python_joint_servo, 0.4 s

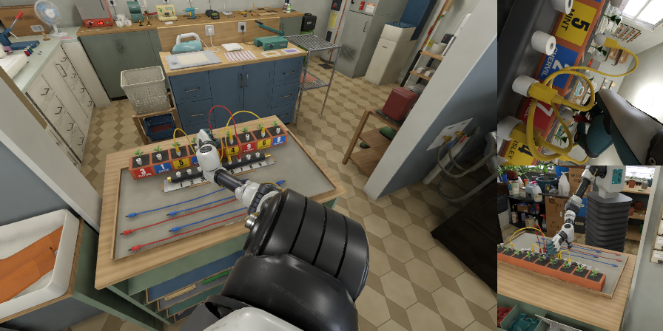R joints 13 38 55 -49 -34 18, 461 -704 124, -8 -94 -32, 100 -9 2, 0, tips 15 38 104, 18 59 107, 7 45 63, -10 43 56, -22 42 51. Torso joints 438. Base. Head -66 45. Camera 23 -78 704, 28 -65 -71, -92 -40 0
arm.servo_j([0.225, 0.658, 0.962, -0.853, -0.591, 0.319])
arm.gripper.move(0.000)
arm.move_thumb(0.015, 0.038, 0.104)
arm.move_index(0.018, 0.059, 0.107)
arm.move_middle(0.007, 0.045, 0.063)
arm.move_ring(-0.010, 0.043, 0.056)
arm.move_little(-0.022, 0.042, 0.051)
torso.move(0.438)
base.move(0.000, 0.000, 0.000)
head.move(-1.157, 0.785)

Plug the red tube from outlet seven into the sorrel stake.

arm.servo_j([0.212, 0.660, 0.981, -0.829, -0.601, 0.301])
arm.move_thumb(0.019, 0.046, 0.100)
arm.move_index(0.020, 0.049, 0.101)
arm.move_middle(0.007, 0.044, 0.068)
arm.move_ring(-0.010, 0.041, 0.058)
arm.move_little(-0.021, 0.040, 0.053)
